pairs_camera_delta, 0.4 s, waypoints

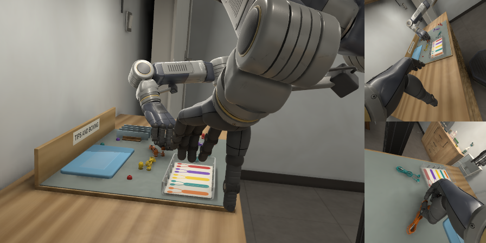R -51 83 984, -6 98 18, 62 17 -76, 1, tips 17 34 107, 18 56 108, 6 44 71, -10 41 62, -21 40 56. L 43 74 481, -14 91 39, 28 41 -87, 96, tips 15 12 123, 21 -106 124, 4 -106 125, -13 -107 122, -28 -104 102. Base. Camera 313, 8 -98 -21

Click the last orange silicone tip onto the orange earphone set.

R: position x=-1 y=+5 z=-2 rotation rx=+0.3 ry=+0.3 rz=-0.1 thumb thumb_x=+0 thumb_y=+1 thumb_z=-1 index index_x=+0 index_y=-1 index_z=-1 middle middle_x=+0 middle_y=+0 middle_z=+1 ring ring_x=+0 ring_y=+0 ring_z=+1 little little_x=+0 little_y=+0 little_z=+0 | L: position x=+0 y=+0 z=-1 | base forward=+0 left=+0 turn_left=+0.0
